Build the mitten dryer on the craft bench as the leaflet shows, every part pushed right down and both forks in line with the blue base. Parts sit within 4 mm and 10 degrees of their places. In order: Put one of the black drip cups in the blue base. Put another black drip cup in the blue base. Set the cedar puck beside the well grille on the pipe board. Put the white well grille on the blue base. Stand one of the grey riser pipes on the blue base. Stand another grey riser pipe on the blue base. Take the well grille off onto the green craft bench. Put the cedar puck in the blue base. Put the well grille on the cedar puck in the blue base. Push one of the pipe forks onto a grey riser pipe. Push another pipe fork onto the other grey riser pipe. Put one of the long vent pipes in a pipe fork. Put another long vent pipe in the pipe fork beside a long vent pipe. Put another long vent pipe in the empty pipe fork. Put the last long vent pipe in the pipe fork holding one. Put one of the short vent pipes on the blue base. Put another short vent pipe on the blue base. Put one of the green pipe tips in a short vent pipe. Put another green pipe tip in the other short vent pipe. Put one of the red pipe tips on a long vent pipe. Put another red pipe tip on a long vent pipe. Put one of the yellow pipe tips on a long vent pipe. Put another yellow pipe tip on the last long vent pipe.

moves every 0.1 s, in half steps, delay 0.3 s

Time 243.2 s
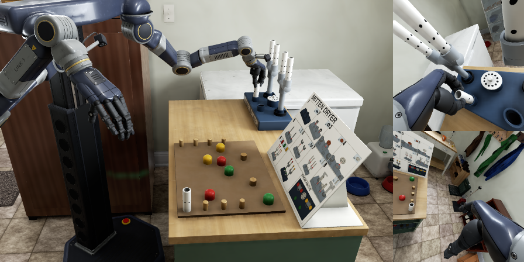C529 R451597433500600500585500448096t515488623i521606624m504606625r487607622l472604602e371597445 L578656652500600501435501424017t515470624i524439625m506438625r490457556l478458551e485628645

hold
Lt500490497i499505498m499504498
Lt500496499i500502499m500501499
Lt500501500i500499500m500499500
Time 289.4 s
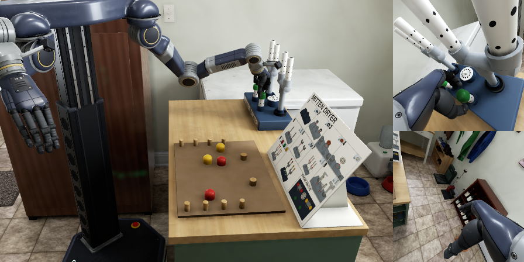C529 R416597421500600500569500428096t515488623i521606624m504606625r487607622l472604602e341597453 L579653625500600500449500414047t515484624i524423625m507422625r490459564l478461556e495632622

L483476431500532500500e501502496
L483500431500536500500l500500502
L483508437499538501500
L483514442499538501500
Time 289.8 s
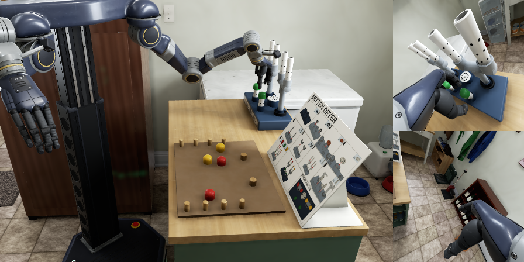C529 R416597421500600500569500428096t515488623i521606624m504606625r487607622l472604602e341597453 L577640615501600500437500422048t515484624i523422625m507421625r490459566l479461558e499628623

L483516445500538500500
L482516449500538500500
L482516452500536500500
L482514455500536500500e482512502
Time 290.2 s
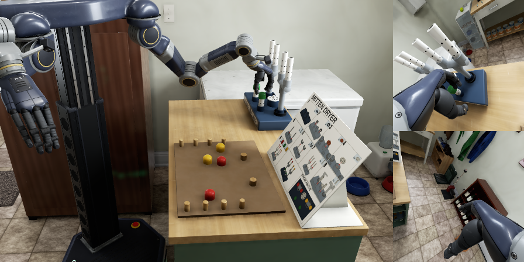C529 R416597421500600500569500428096t515488623i521606624m504606625r487607622l472604602e341597453 L574643601500600500418500443048t515484624i523422625m507421625r490459566l479461560e496632622

L482514455499538501500e482510505
L482514458497538500500e482512502
L481514459499536499500e482512499
L481514459500536500500
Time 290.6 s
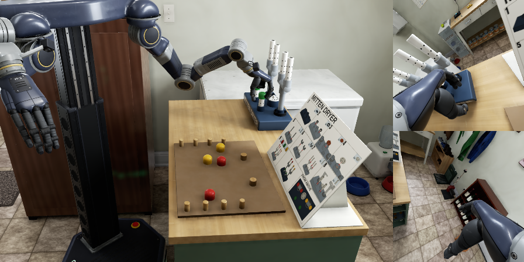C529 R416597421500600500569500428096t515488623i521606624m504606625r487607622l472604602e341597453 L570646589500600501404500472048t515484624i523422625m507421625r490459566l479461560e490636621

L482514461500536500500
L481514462500538500500
L479514461499538501500
L479512464497536500500
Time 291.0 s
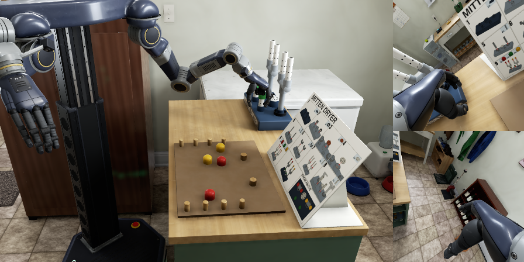C529 R416597421500600500569500428096t515488623i521606624m504606625r487607622l472604602e341597453 L566649580500600501400500497048t515484624i523422625m507421625r490459566l479461560e487638621

L479512464499536499500
L478514462500538500500e492502506
L477514464500538500500e494498506
L477514467499536501500e494500503
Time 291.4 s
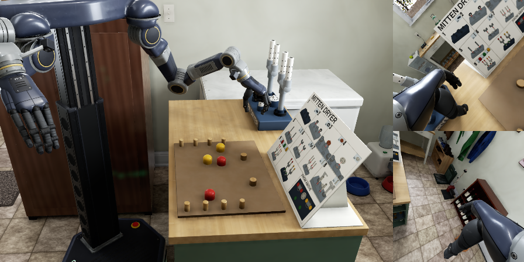C529 R416597421500600500569500428096t515488623i521606624m504606625r487607622l472604602e341597453 L562653571500600500404500528048t515484624i523422625m507421625r490459566l479461560e483640621

L477514464499536501500e497502500
L475514462500538500500
L474512464499538499500
L472514462499536499500
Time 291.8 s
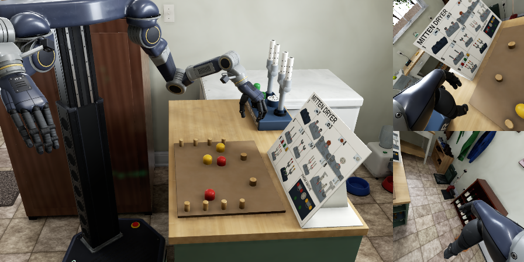C529 R416597421500600500569500428096t515488623i521606624m504606625r487607622l472604602e341597453 L557656562500600500416499554048t515484624i523422625m507421625r490459566l479461560e482640621

L472514462499536501500
L469514462499538501500
L469516462500538500500e511494503
L468516461500536500500
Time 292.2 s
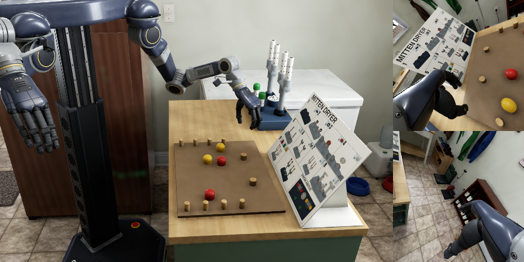C529 R416597421500600500569500428096t515488623i521606624m504606625r487607622l472604602e341597453 L551659554500600500435500576048t515484624i523422625m507421625r490459566l479461560e483640621

L467516463500536500500
L464516460500536500500
L459518456500536500500
L455518454499536501500
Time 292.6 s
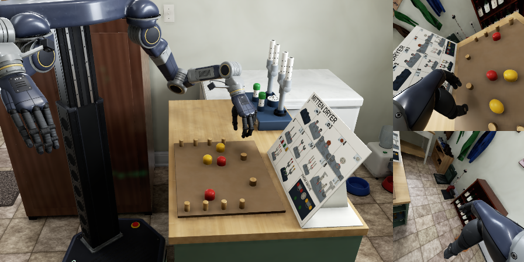C529 R416597421500600500569500428096t515488623i521606624m504606625r487607622l472604602e341597453 L544663545500600500459500591048t515484624i523422625m507421625r490459566l479461560e485640620

L454520453499536501500
L457518459499530499500e514498488
L461516465499524499500
L471510475500516500500
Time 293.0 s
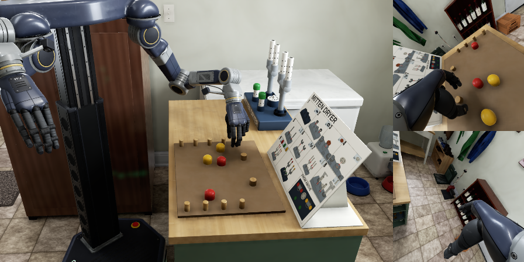C529 R416597421500600500569500428096t515488623i521606624m504606625r487607622l472604602e341597453 L535667534500600500485499599048t515484624i523422625m507421625r490459566l479461560e488640617

L480506483499510501500
L487504490499506501500
L490502493500504500500
hold
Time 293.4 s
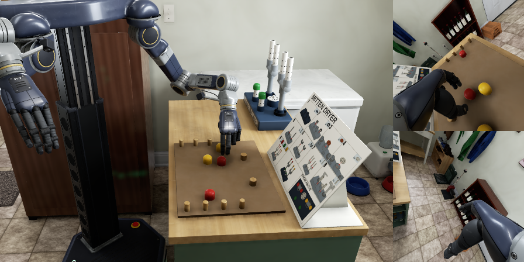C529 R416597421500600500569500428096t515488623i521606624m504606625r487607622l472604602e341597453 L528670528500600500499500600048t515484624i523422625m507421625r490459566l479461560e489640615

L497500500
hold
hold
hold
